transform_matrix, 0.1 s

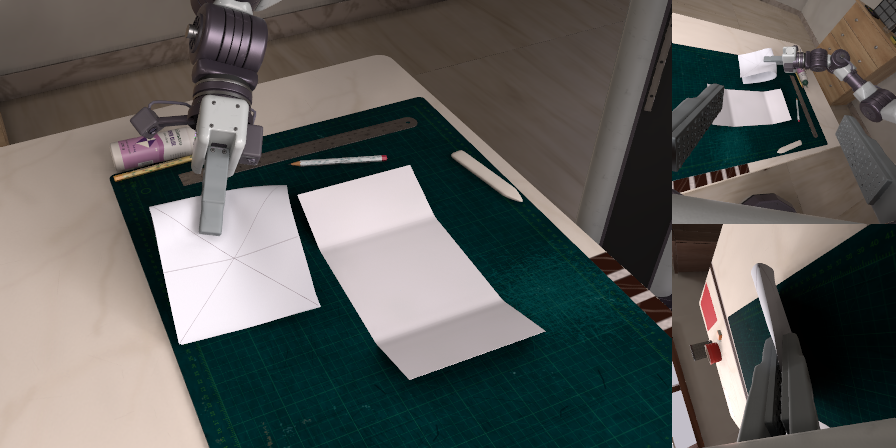R 592 -478 57, 79 22 -57, -45 -42 -79, 2. L 492 10 388, 12 -91 -40, -92 -25 30, 104. Camera 1102 -154 583, -71 -26 -65, -33 94 -1
right matrix: 0.413 -0.445 0.794 0.592 -0.879 -0.425 0.219 -0.478 0.240 -0.788 -0.567 0.057; gripper: 0.002
left matrix: 0.372 -0.920 0.122 0.492 -0.329 -0.253 -0.910 0.010 0.868 0.299 -0.397 0.388; gripper: 0.104

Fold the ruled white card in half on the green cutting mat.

right matrix: 0.405 -0.421 0.812 0.585 -0.885 -0.404 0.233 -0.484 0.230 -0.812 -0.536 0.034; gripper: 0.005
left matrix: 0.372 -0.920 0.122 0.492 -0.329 -0.253 -0.910 0.010 0.868 0.298 -0.396 0.388
